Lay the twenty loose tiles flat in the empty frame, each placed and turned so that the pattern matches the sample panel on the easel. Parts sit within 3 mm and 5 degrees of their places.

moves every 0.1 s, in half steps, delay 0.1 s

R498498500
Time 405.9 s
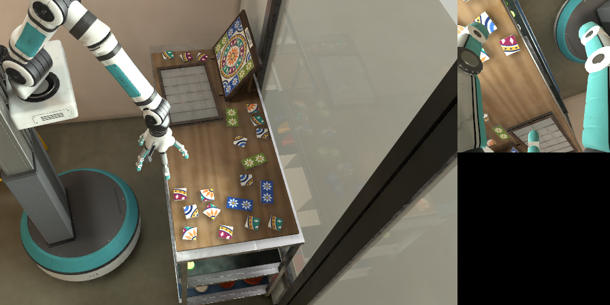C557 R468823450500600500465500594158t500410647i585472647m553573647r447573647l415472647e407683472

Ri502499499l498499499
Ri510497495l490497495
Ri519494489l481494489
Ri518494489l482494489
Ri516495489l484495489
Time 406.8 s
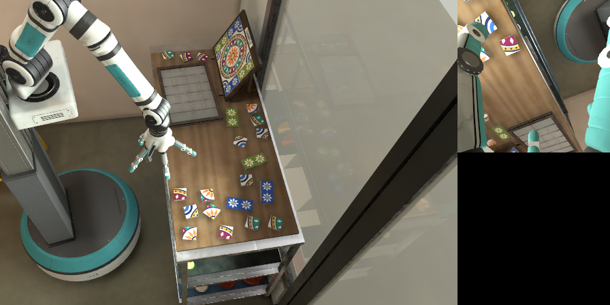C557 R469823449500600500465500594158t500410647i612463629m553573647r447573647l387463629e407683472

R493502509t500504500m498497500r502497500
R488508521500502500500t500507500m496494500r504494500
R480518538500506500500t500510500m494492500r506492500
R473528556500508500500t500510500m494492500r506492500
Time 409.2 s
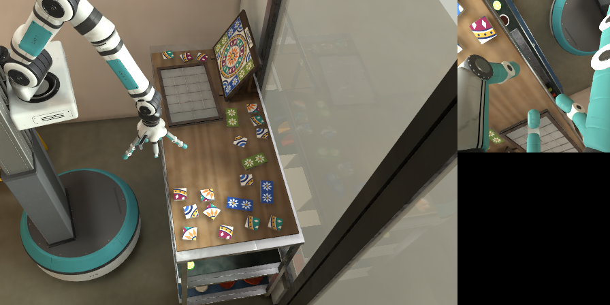C557 R460836467500600500473500596064t500460647i609464633m523532647r477532647l391464633e409686478

R498550498e508548497
R498548498i502499498l498499498e506546499
R498544500i504499496l496499496e502544498
R498538500e498540500
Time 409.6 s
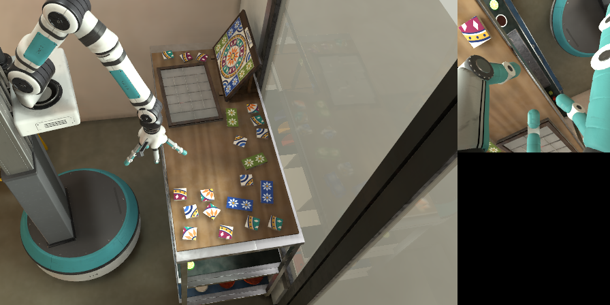C557 R460846467500600500473500596064t500460647i609464633m523532647r477532647l391464633e410694478

R498538500e498540500
R498538500i503499498l497499498e500542500
R498538500e500542500
R498534500i503499497l497499497e496538500
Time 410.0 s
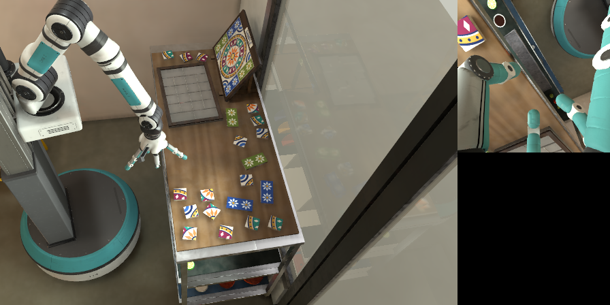C557 R460856467500600500473500596064t500460647i610464631m523532647r477532647l390464631e410705478

R498522500e490532501
R498508500
hold
hold
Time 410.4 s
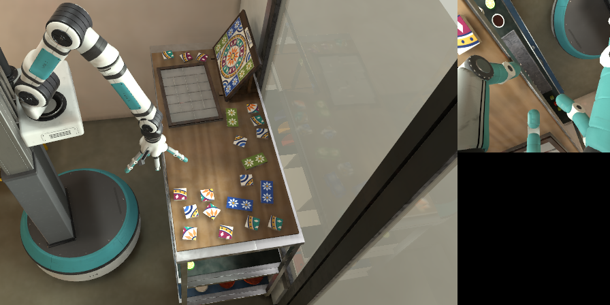C557 R460858467500600500473500596064t500460647i612463630m523532647r477532647l388463630e409709479

hold
hold
B502499499
B509495492
